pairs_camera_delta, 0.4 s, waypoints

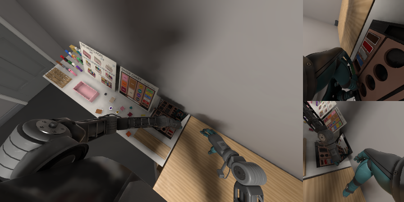R 317 238 586, -1 35 94, -18 -92 35, 96, tips 15 -12 123, 21 106 124, 4 106 125, -13 107 122. L 217 182 880, 33 -17 93, -83 -52 20, 23, tips 16 -20 107, 17 -73 107, 6 -45 62, -10 -43 55. Base. Head 35 69. Camera 896, 0 -36 -93

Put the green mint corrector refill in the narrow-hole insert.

R: position x=+0 y=+0 z=+0 thumb thumb_x=+0 thumb_y=+0 thumb_z=+0 index index_x=+0 index_y=+0 index_z=+0 ring ring_x=+0 ring_y=+0 ring_z=+0 | L: position x=-1 y=+1 z=+3 rotation rx=-4.5 ry=-2.8 rz=+1.1 grip=+3 thumb thumb_x=-1 thumb_y=+3 thumb_z=+0 index index_x=+0 index_y=-3 index_z=+0 middle middle_x=+0 middle_y=+0 middle_z=+0 ring ring_x=+0 ring_y=+0 ring_z=+0 | base forward=+0 left=+0 turn_left=+0.0
